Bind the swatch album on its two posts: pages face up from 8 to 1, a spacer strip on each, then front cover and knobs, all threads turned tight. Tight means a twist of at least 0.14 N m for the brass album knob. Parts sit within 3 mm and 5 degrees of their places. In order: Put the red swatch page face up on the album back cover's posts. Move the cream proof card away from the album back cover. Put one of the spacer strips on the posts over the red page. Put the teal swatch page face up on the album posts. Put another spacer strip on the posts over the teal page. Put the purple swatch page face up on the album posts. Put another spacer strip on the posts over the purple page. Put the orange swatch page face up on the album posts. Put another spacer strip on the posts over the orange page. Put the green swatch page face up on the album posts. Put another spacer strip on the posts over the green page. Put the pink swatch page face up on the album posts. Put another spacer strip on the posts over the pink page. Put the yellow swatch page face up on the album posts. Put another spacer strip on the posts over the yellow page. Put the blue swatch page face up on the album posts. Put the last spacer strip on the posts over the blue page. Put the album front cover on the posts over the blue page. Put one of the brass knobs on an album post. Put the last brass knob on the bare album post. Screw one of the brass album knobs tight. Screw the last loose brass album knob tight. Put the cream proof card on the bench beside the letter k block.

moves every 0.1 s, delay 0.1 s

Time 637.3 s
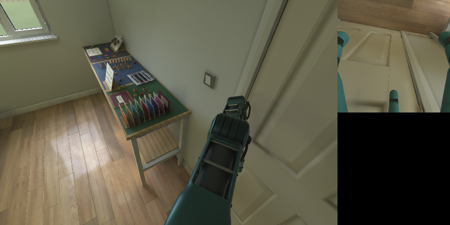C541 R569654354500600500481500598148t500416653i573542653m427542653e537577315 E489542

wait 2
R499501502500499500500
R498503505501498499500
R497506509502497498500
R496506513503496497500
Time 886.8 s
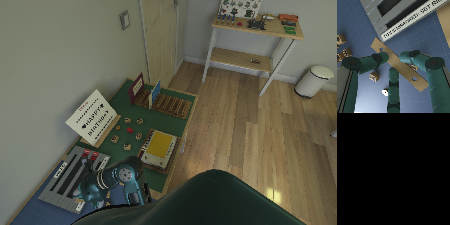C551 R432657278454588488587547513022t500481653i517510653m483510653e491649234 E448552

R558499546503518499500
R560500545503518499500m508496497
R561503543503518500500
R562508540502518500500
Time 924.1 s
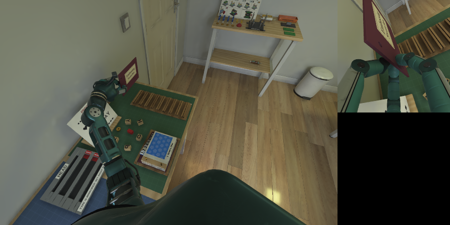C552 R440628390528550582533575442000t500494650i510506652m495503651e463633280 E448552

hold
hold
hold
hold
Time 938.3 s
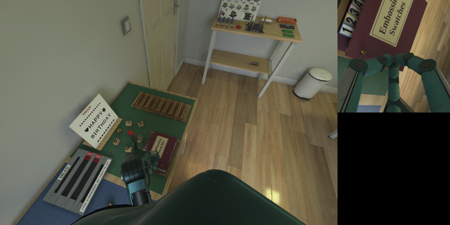C551 R483669315544582537587471460004t500490652i509505652m491505653e492648232 E448552

R510512545
R510512541
R507508524
R503505509
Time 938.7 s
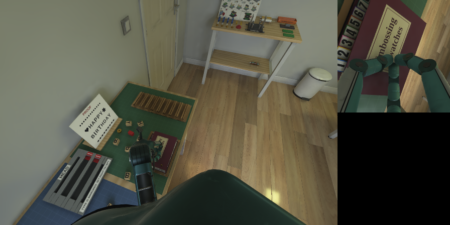C552 R486673329544582536587471460004t500490652i509505652m491505653e489649241 E448552

R501504501
hold
R501501499
hold
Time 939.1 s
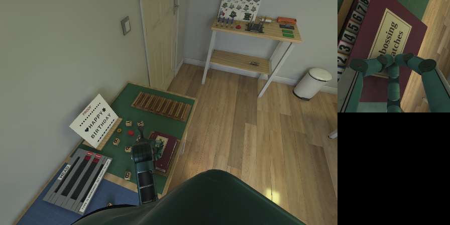C551 R486675330544582537587471460004t500490652i509505652m491505653e489649243 E448552

R502500500
R501498499t500499501
R499494495
R492486480
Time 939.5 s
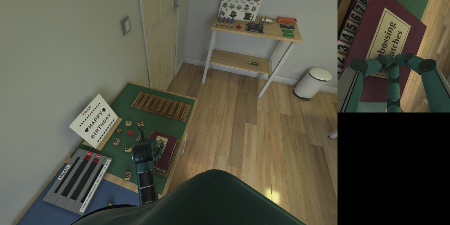C552 R487674330544582537587471460004t500490653i509505652m491505653e489649242 E448552

R488481466
R489486464
R492493472
R496498485
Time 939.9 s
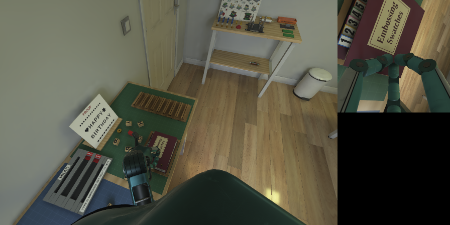C551 R483668318544582537587471461004t500489653i509505652m491505653e490649236 E448552

R499500496
hold
hold
R506509524
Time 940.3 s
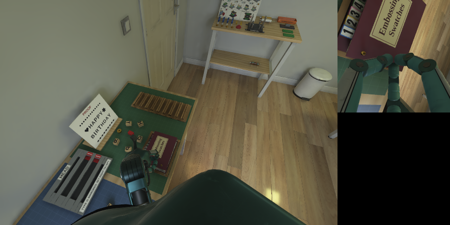C552 R482668315544582537587471460004t500489653i509505652m491505653e491649232 E448552

R511516544
R511515541
R507510525
R504506510
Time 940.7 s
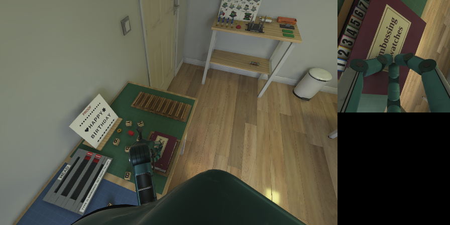C552 R486673329544582537587471460004t500489653i509505652m491505653e489649241 E448552

R502504502
R501502498
R501502498
hold
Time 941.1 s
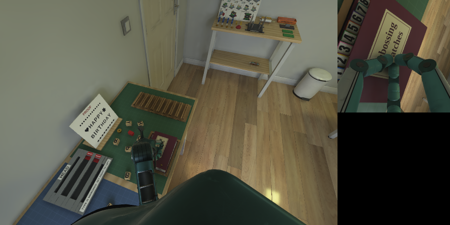C551 R487674330544582537587471460004t500490653i509505652m491505653e489649243 E448552

R502501500
R502498499t500499500
R500494495
R493486480
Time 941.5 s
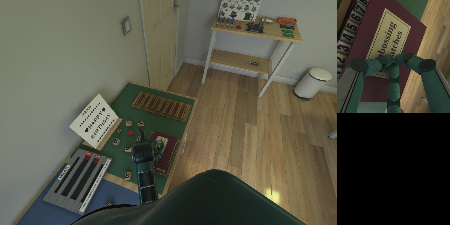C552 R487674330544582537587471460004t500490653i509505652m491505653e489649242 E448552

R487481466
R488486465
R492493473
R496498485
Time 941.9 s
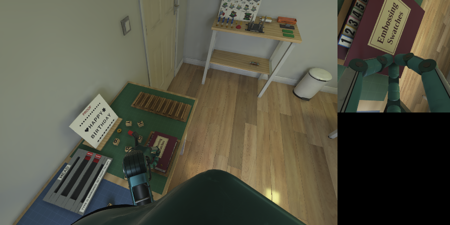C551 R483668318544582537587471461004t500489652i509505652m491505653e490649236 E448552

R499500496
hold
hold
R506509524
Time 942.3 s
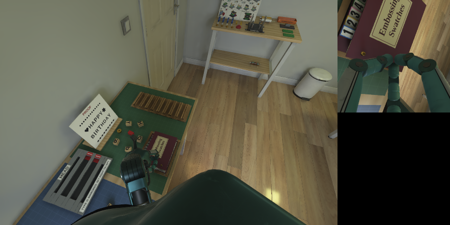C552 R482668315544582537587471460004t500489652i509505652m491505653e491649232 E448552

R511516544
R511515541
R507510524
R504507509
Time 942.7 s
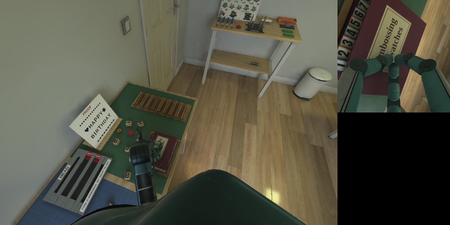C552 R486673329544582537587471460004t500489652i509505652m491505653e489649241 E448552

R502505501
hold
R501502499
R502502500
